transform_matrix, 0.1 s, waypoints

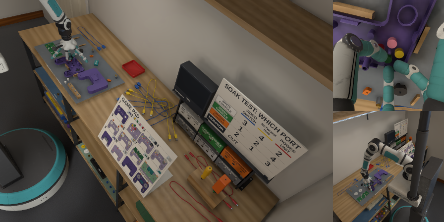R 562 136 839, 2 -6 -100, 70 72 -3, 17, tips 0 -17 133, 110 -36 132, 9 13 133, -9 13 132, -112 -36 129. Base. Camera 40 -1109 1983, 51 37 -78, 73 -66 17
matrix: -0.717 0.696 0.017 0.562 0.694 0.717 -0.063 0.136 -0.055 -0.033 -0.998 0.839; gripper: 0.017; thumb: 0.000 -0.017 0.133; index: 0.110 -0.036 0.132; middle: 0.009 0.013 0.133; ring: -0.009 0.013 0.132; little: -0.112 -0.036 0.129
base: 0.000 0.000 0.000

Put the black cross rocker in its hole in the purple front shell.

matrix: -0.709 0.705 0.017 0.569 0.702 0.709 -0.067 0.139 -0.059 -0.035 -0.998 0.859; gripper: 0.039; thumb: 0.000 -0.028 0.133; index: 0.113 -0.037 0.128; middle: 0.017 0.023 0.133; ring: -0.017 0.023 0.132; little: -0.111 -0.037 0.130
